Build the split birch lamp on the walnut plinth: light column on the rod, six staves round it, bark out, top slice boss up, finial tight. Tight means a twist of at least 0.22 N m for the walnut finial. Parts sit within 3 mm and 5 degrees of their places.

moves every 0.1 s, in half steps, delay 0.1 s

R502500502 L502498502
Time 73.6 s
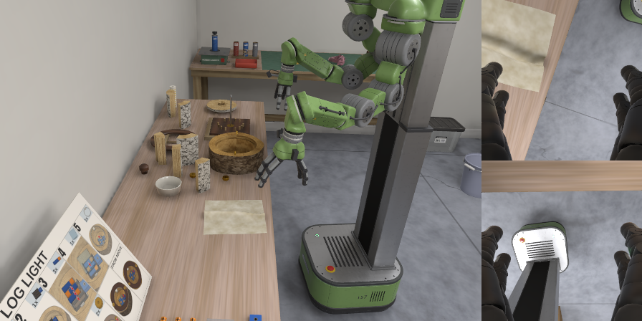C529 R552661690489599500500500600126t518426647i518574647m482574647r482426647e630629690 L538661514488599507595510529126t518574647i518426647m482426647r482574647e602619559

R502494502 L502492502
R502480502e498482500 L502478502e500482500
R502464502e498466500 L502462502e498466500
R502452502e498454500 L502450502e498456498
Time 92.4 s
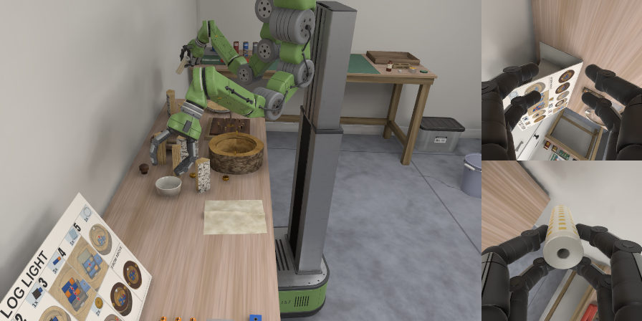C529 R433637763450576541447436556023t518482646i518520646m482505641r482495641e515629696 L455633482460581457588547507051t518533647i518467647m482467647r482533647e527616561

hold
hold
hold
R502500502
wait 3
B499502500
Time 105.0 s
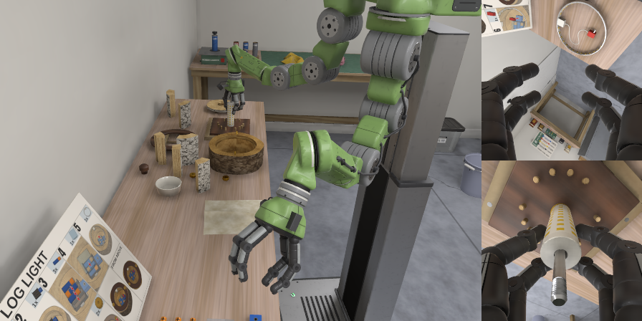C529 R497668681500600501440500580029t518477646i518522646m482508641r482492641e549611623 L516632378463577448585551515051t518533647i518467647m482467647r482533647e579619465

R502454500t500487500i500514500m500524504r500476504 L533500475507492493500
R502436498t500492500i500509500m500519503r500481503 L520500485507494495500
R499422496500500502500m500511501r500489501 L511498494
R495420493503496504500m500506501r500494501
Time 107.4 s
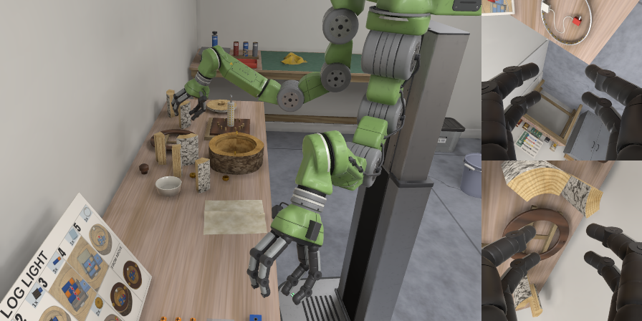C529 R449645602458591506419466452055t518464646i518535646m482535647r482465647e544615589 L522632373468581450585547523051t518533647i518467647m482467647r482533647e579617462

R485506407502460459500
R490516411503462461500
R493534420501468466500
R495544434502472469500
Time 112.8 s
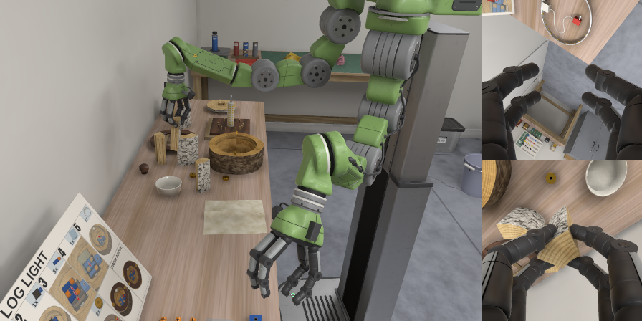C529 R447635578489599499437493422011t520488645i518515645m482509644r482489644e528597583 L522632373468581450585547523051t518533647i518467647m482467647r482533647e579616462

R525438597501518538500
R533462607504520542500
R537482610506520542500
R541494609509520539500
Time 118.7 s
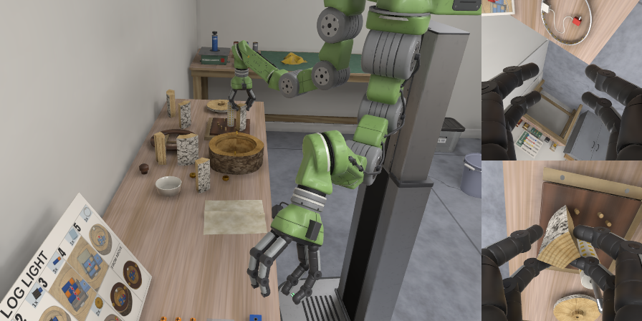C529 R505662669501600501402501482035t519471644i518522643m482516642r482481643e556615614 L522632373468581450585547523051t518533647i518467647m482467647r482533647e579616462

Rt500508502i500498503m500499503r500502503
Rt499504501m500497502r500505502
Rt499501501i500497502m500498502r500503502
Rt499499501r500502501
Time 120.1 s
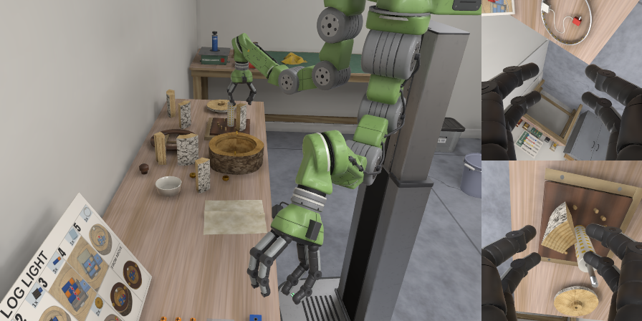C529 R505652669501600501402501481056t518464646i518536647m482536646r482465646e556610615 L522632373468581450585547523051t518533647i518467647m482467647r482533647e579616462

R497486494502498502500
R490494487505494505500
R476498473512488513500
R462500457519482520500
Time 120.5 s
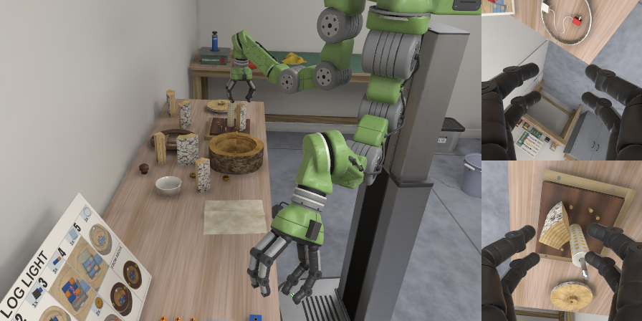C529 R502650667496600506403498477057t518464646i518536647m482536646r482464646e557612612 L522632373468581450585547523051t518533647i518467647m482467647r482533647e579616462

R449500436522476525500
R443498423524470529500
R439500411525466533500
R441502405523464533500
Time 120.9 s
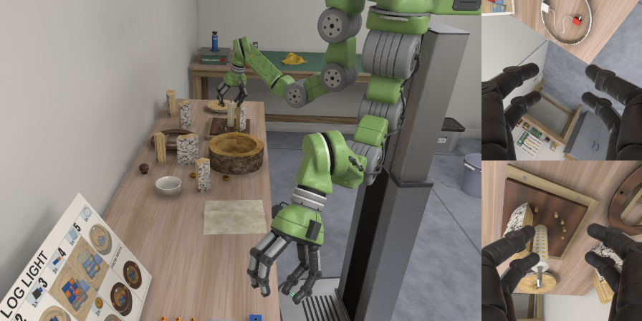C529 R489650651473594520412485455057t518464646i518536647m482536646r482464646e564623599 L522632373468581450585547523051t518533647i518467647m482467647r482533647e579616462

R444502401521464533500
R446500398518464532500
R451500394516464526500
R457502391511464521500
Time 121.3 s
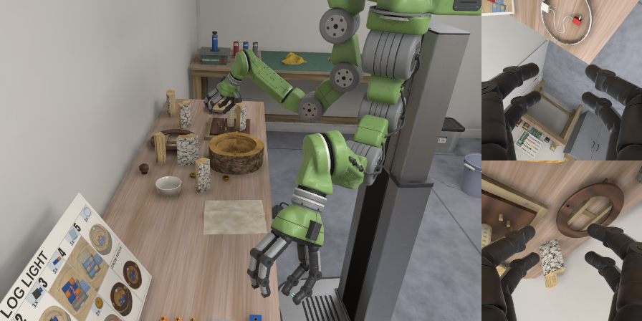C529 R476650629449583522431476431057t518464646i518536647m482536646r482464646e574629588 L522632373468581450585547523051t518533647i518467647m482467647r482533647e579616462

R462502388506462511500
R466500386503462504500
R472500385501462494500
R478500382502462484500
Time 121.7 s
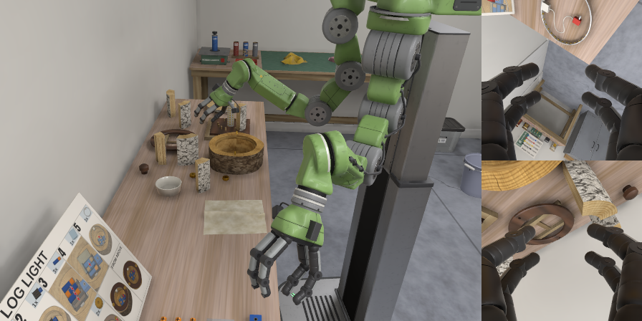C529 R469650604442581510453477415057t518464646i518536647m482536646r482464646e575630586 L522632373468581450585547523051t518533647i518467647m482467647r482533647e579616462

R484500383500464474500
R490498382500464468500
R496496381501464462500
R502496385504464459500
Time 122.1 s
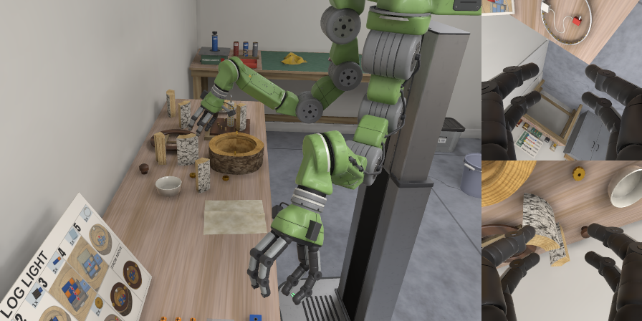C529 R467651578460592499473487405057t518464646i518536647m482536646r482464646e562625583 L522632373468581450585547523051t518533647i518467647m482467647r482533647e579616462

R507496388506464459500
R512498393506466459500
R514506411505472463500
R515516431506478469500e455454466 Le500502500
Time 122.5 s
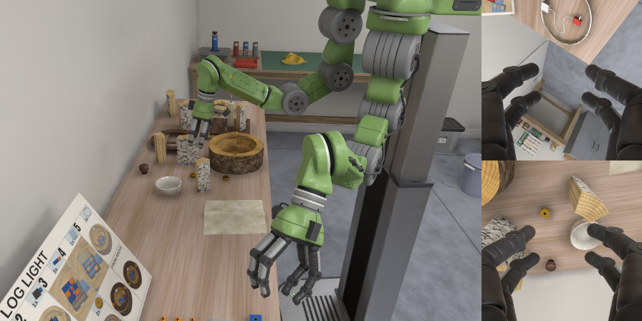C529 R469651555489599498494497400057t518464646i518536647m482536646r482464646e547615575 L522632373468581450585547523051t518533647i518467647m482467647r482533647e579616462

R512520454505484479500
R509518475502490488500
R507512491
hold
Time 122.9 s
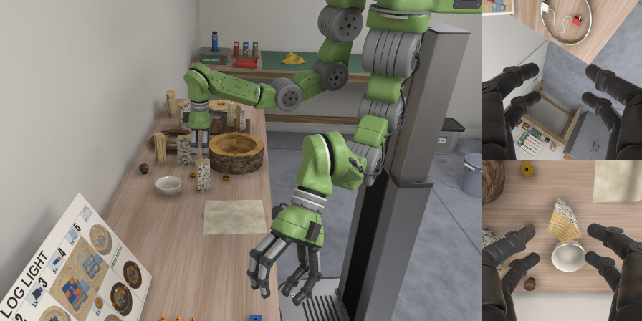C529 R471655548500600500502500400057t518464646i518536647m482536646r482464646e543611571 L522632373468581450585547523051t518533647i518467647m482467647r482533647e579617462

hold
hold
hold
hold
hold
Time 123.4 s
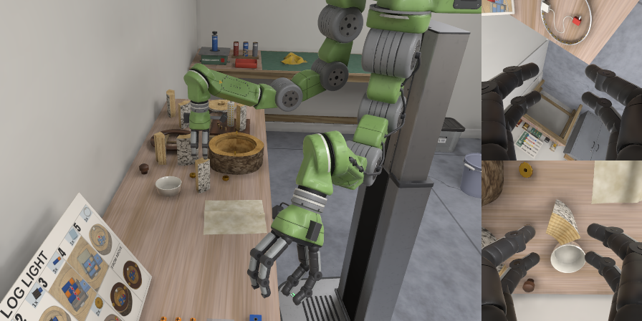C529 R471655548500600500502500400057t518464646i518536647m482536646r482464646e543611571 L522632373468581450585547523051t518533647i518467647m482467647r482533647e579617462

R501500504
hold
hold
hold
R502508502e496512499 Le495510495
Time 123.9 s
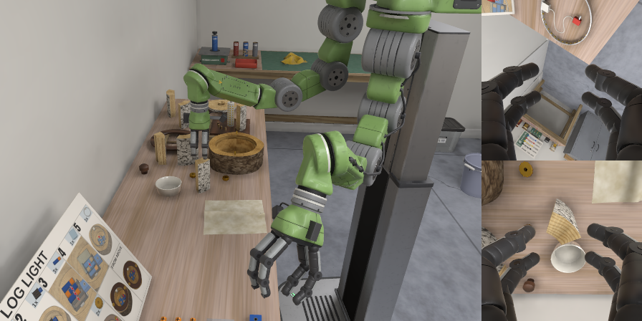C529 R471655548500600500502500400057t518464646i518536647m482536646r482464646e543611571 L522632373468581450585547523051t518533647i518467647m482467647r482533647e579617462

R502520502
R503528504
R501532504
R503536504
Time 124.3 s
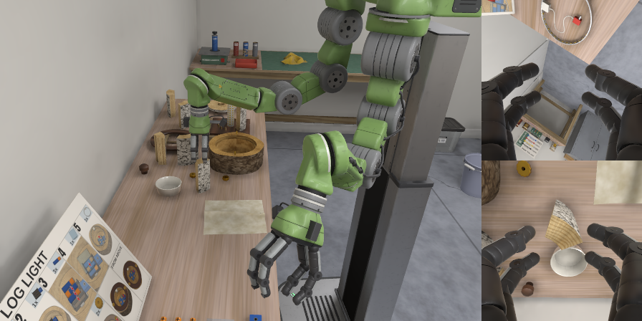C529 R471661548500600500502500400057t518464646i518536647m482536646r482464646e543615571 L522632373468581450585547523051t518533647i518467647m482467647r482533647e578618462

R502532502
R502526502
R502520502
R502510502
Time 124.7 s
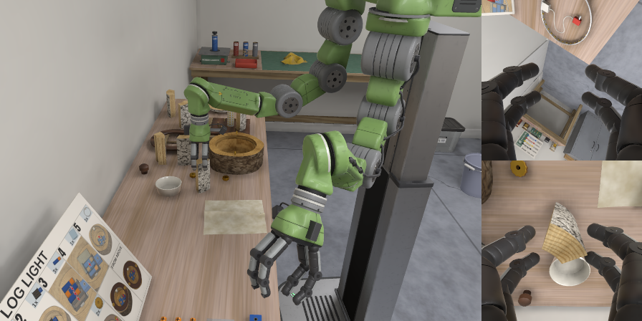C529 R471667548500600500502500400057t518464646i518536647m482536646r482464646e544617571 L522632373468581450585547523051t518533647i518467647m482467647r482533647e578618462

hold
hold
Rt500503500i500497500m500497500r500503500
Rt500508500i500492500m500492500r500508500
Rt500512500i500488500m500488500r500512500
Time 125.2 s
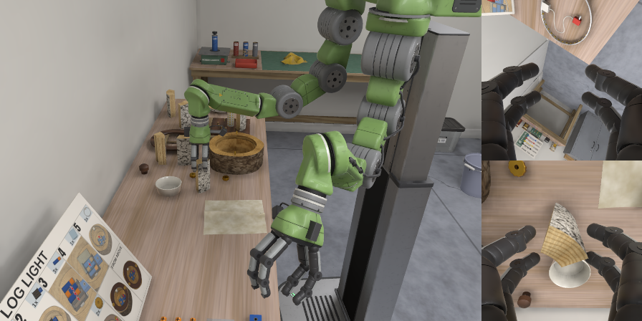C529 R471668548500600500502500400051t518467646i518534647m482533646r482467646e544617571 L522632373468581450585547523051t518533647i518467647m482467647r482533647e578618462

Rt500512500i500488500m500488500r500512500
Rt500512500i500488500m500488500r500512500
Rt500505500i500495500m500495500r500504500
Rt500506498i500490497m500490497r500510497
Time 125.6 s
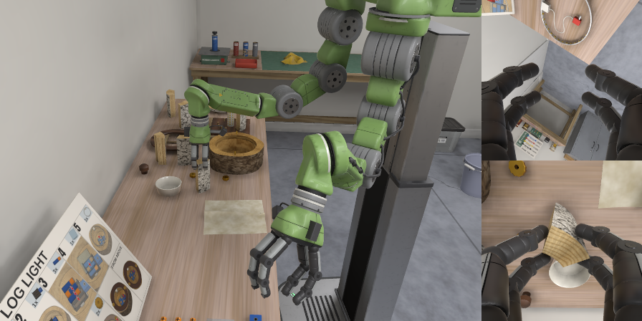C529 R471668548500600500502500400026t518480647i518521647m482521647r482480646e544617571 L522632373468581450585547523051t518533647i518467647m482467647r482533647e578618462

Rt500515493i500477489m500478490r500522490
Rt500525487i500466481m500467482r500533482
Rt500526487i500470484m500471485r500524486
R502496502t500523489i500474487m500477489r500517491
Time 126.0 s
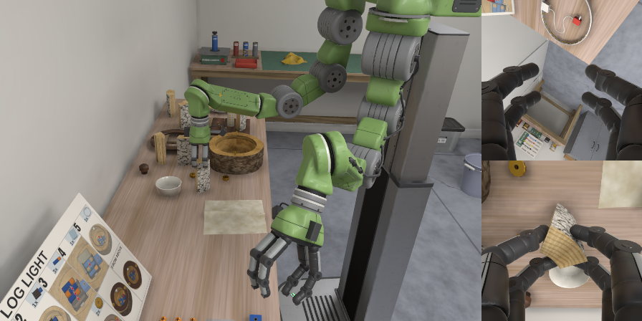C529 R471668548500600500502500400020t519481645i518517644m482515644r482491642e544617571 L522632373468581450585547523051t518533647i518467647m482467647r482533647e578618462

R502488502t499519491i500477489m500480491r500513494
R502476502
R502458502i500476489
R503436504
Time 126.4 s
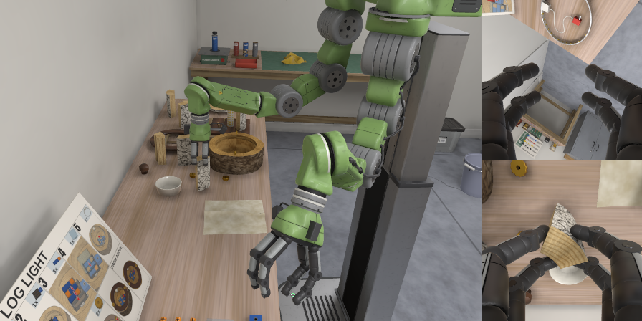C529 R471665548500600500502500400020t519481645i518517644m482515644r482491642e544617571 L522632373468581450585547523051t518533647i518467647m482467647r482533647e578618462

R501412506t500523489i500473486m500476488r500518490
R497396510498504502500t500526488i500469484m500472486r500522488
R493386523495510511500t500528485i500466480m500469482r500525484
R488388542495516519500r500525485
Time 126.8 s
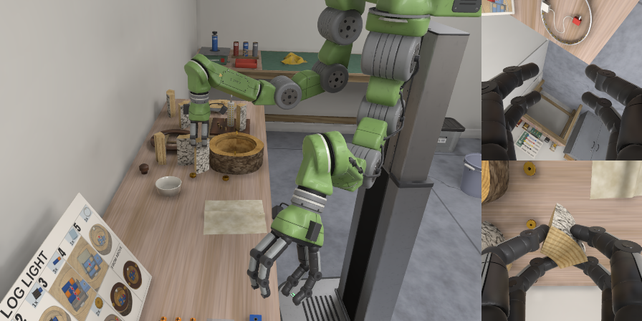C529 R470642550495600498499498400020t519481645i518517644m482514644r482491642e542607572 L522632373468581450585547523051t518533647i518467647m482467647r482533647e578618462

R484404563493526525500i500465480
R480424577490532532500t499527486e529488532 Le498502500
R480448588489536536500e537508535
R480468592491540536500e533534532 Le498496502
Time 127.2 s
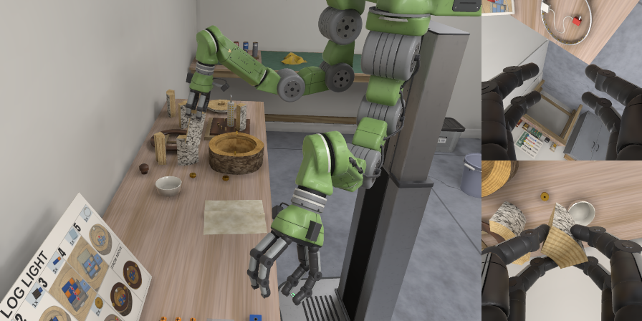C529 R465625565472596495479489403019t519482645i518517644m482514644r482491642e548605579 L522632373468581450585547522051t518533647i518467647m482467647r482533647e578618461

R483486595491540536500
R485492597491538536500
R492500602490540534500
R497502607492542531500
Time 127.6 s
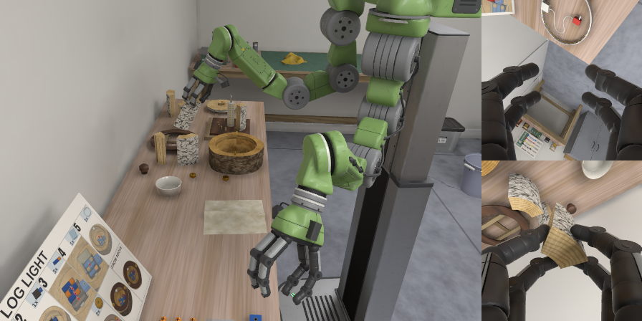C529 R461623586448585500456473414019t519482645i518517644m482514644r482491642e555616585 L522632373468581450585547523051t518533647i518467647m482467647r482533647e579617462

R499502611491542525500
R503500613490542517500
R508498616489544510500
R514498617488544500500
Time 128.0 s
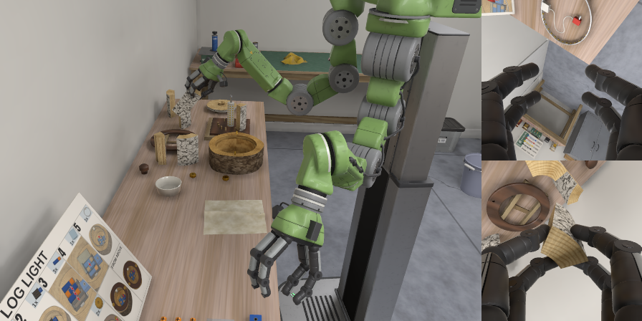C529 R461623610438578512436460434019t519482645i518517644m482514644r482491642e559622590 L522632373468581450585547523051t518533647i518467647m482467647r482533647e579618462

R518498617486544490500i501465480m501470483r501524485
R522498614483542482500
R525496610480540474500
R531496605480540470500
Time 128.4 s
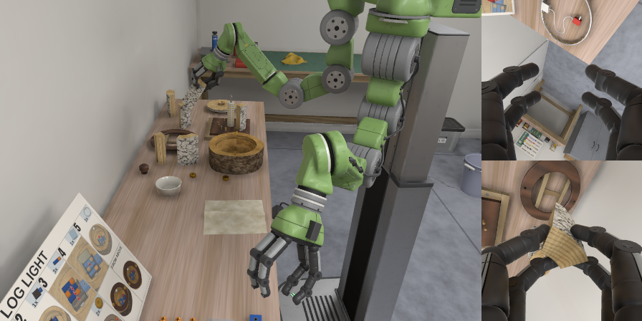C529 R465624635454587518415463463019t519482645i518517644m482514644r482491642e551615599 L522632373468581450585547523051t518533647i518467647m482467647r482533647e579618462

R534496600480540470500
R537498596478540471500
R541502593478538471500t498527486i501465480m501470483r501525485
R542514589478538471500i501465480m501470483r501525485
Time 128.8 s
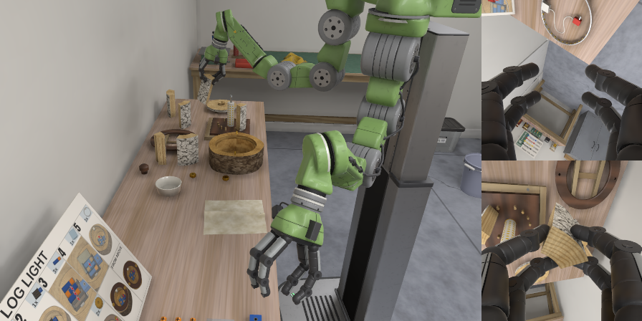C529 R472624654476596514403477491019t519482645i518517644m482514644r482492642e544605608 L522632373468581450585547523051t518533647i518467647m482467647r482533647e579618462

R541536577478532473500i501465480m501470483r501524485
R537556564481526476500i501465480m501470483r501524485
R526576543488520484500i501465480m501470483r501524485e494506531
R517588524495512491500i501465480m501470483r501524485
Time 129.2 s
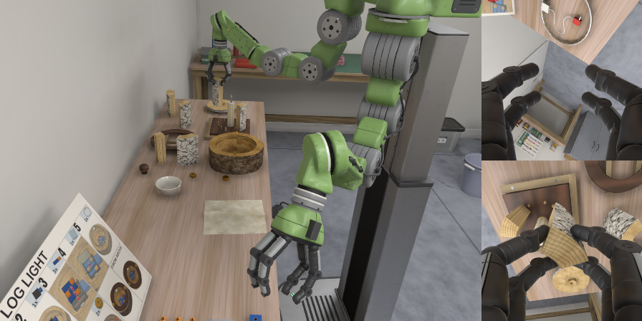C529 R481636670498600501401498517020t519481645i518517644m482515644r482492642e539596622 L522632373468581450585547522051t518533647i518467647m482467647r482533647e579618462

R509586507i501465480m501470483r501524485
R504570499i501465480m501470483r501524485
R501548496i501465480m502470483r501524485
R501528496500500502500i501465480m502470483r501524485
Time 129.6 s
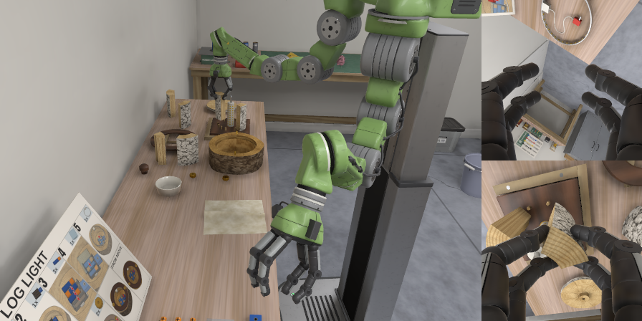C529 R482651671501600500402501519020t519481645i518517644m482515644r482492642e539603623 L522632373468581450585547522051t518533647i518467647m482467647r482533647e578618462

R502512498i502465480m502470483r501524485
Ri502465480m502470483r502524485
Ri502465480m502470483r502524485
Ri502465480m502470483r502524485
Ri502465480m502470483r502524485
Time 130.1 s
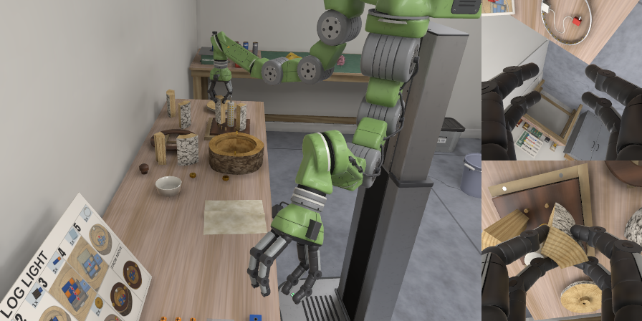C529 R482654671500600500402500519020t519481645i518517644m482515644r482492642e540605622 L522632373468581450585547523051t518533647i518467647m482467647r482533647e578618462

Ri502465480m502470483r502524485
R501498496i502465480m502470483r502524485
Ri502465480m502470483r502524485
R504496497i502465480m502470483r502524485
Ri502465480m502470483r502524485
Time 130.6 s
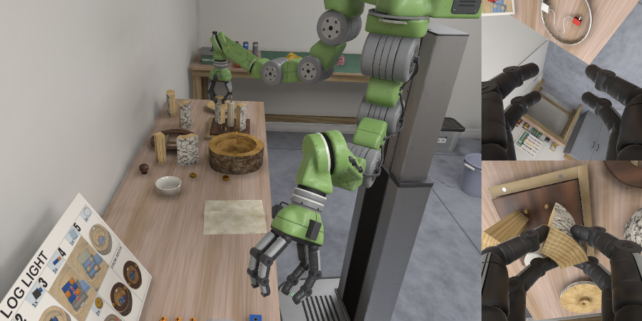C529 R482653671500600500402500519020t519481645i518517644m482515644r482492642e540606622 L522632373468581450585547523051t518533647i518467647m482467647r482533647e578618462

Ri502465480m502470483r502524485
Ri502465480m502470483r502524485
R502502498500498500500i502465481m502470483r502524485
R502506498502494502500i502465481m502470483r502524485
R502510498503492504500i502465480m502470483r502524485
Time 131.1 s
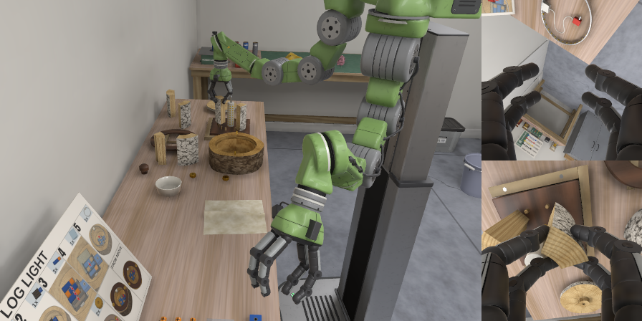C529 R482654671500600500402500517020t519482645i518517645m482515644r482492642e540606622 L522632373468581450585547523051t518533647i518467647m482467647r482533647e578618462

R504510497502494502500i502465480m502470483r502524485
R504508499500496502500i502465480m502470483r502524485
R502508500i502465480m502470483r502524485
R502510500500500500500i502465480m502470483r502524485
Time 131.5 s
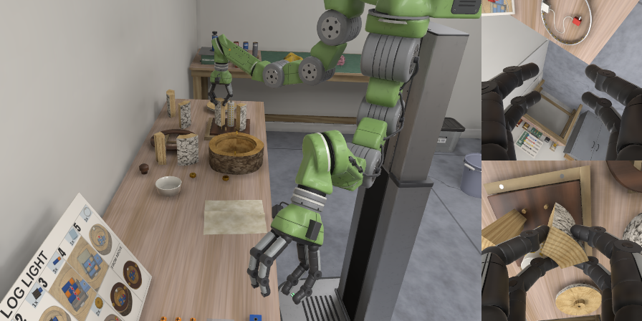C529 R482657670498600501401498514020t519482645i518517645m482515644r482492642e541608621 L522632373468581450585547523051t518533647i518467647m482467647r482533647e578618462

R502510500i502465480m502470483r502524485
R502510500i502465480m502470483r502524485
R502510500i502465480m502470483r502524485
R504512499i502465480m502470483r502524485
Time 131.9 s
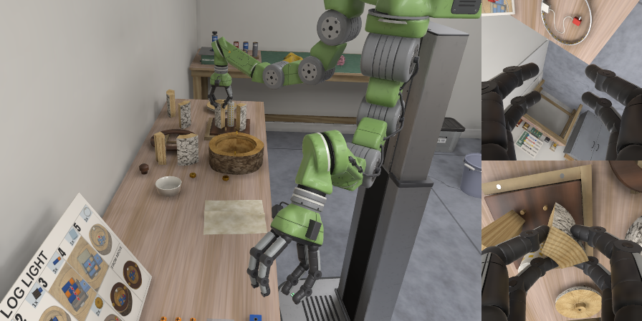C529 R482660671499600501401499514020t519482645i518517645m482515644r482492642e541609621 L522632373468581450585547523051t518533647i518467647m482467647r482533647e578618462

R504512497i502465481m502470484r502524485
R502510498i502465481m502470484r502524485
Ri502465480m502470483r502524485
Ri502465480m502470483r502524485
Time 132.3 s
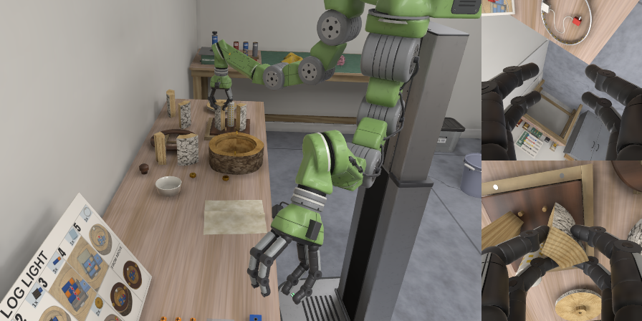C529 R482661670498600501401498514020t519482645i518517645m482515644r482492642e541610621 L522632373468581450585547523051t518533647i518467647m482467647r482533647e578618462

Ri502465480m502470483r502524485
Ri502465480m502470483r502524485
Rt500489500i500506500m500509500r500490501
Rt500483500i500508499m500508499r500491500
Rt500482499m500507498
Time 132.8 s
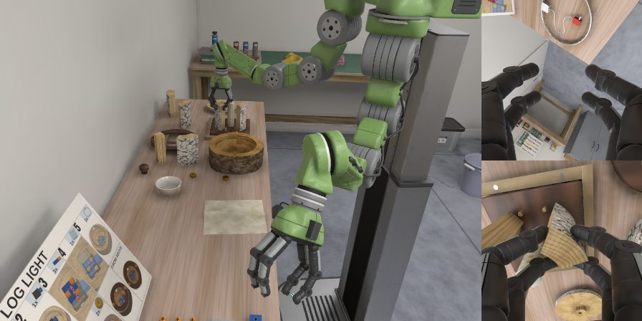C529 R482662670498600501401498514025t518477644i518518644m482516643r482489642e541610621 L522632373468581450585547523051t518533647i518467647m482467647r482533647e578618462

Rt500492500i500509499m500509499r500490501
Rt500505500i500503500m500507500r500487502
Rt500510501i500499501m500501502r500487503
Rt500508500i500497501m500497501r500491503
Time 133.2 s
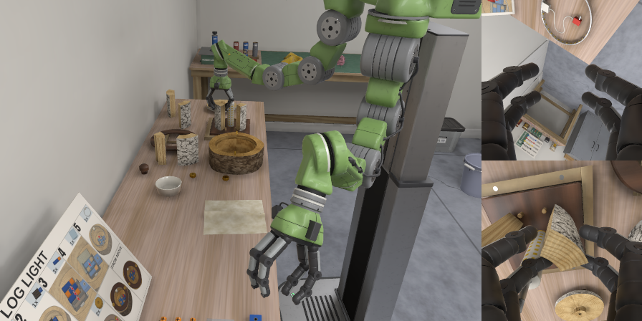C529 R482662670499600501401499514040t518471645i518526644m482526643r482478643e541610621 L522632373468581450585547523051t518533647i518467647m482467647r482533647e579618462

R505498503t500504500i500497501m500495501r500500503
Rt500502500m500495501r500508502
Rm500495500
Rm500494500r500507500
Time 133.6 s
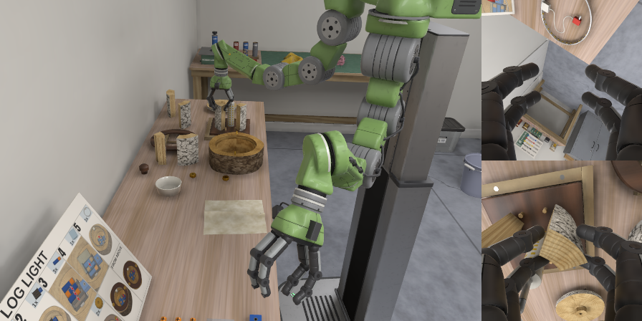C529 R482662670499600501401499515033t518475645i518523645m482521645r482481646e541610621 L522632373468581450585547523051t518533647i518467647m482467647r482533647e578618462

Rm500497500r500505500
Rm500501500r500504500
Rm500503499r500504500
Rm500505499r500504500
